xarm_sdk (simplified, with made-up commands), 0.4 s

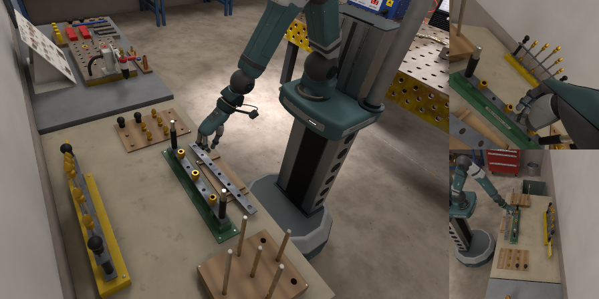R 508 -4 183, 0 -1 -100, 100 -2 0, 4, tips 15 39 123, 24 58 125, 7 58 125. Base. Camera 881 586 837, -43 -59 -69, -83 55 5
arm.set_servo_cartesian([508.0, -4.5, 183.2, -179.9, 0.8, 88.6])
arm.set_gripper_position(39)
arm.move_thumb(15.5, 38.8, 123.5)
arm.move_index(23.9, 58.0, 125.3)
arm.move_middle(6.6, 58.4, 124.9)
base.move(0.0, 0.0, 0.0)

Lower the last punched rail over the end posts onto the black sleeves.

arm.set_servo_cartesian([479.9, -3.5, 98.9, -179.7, 2.4, 91.0])
arm.set_gripper_position(428)
arm.move_thumb(15.4, 15.5, 124.9)
arm.move_index(23.6, 78.2, 125.6)
arm.move_middle(6.7, 78.6, 125.4)
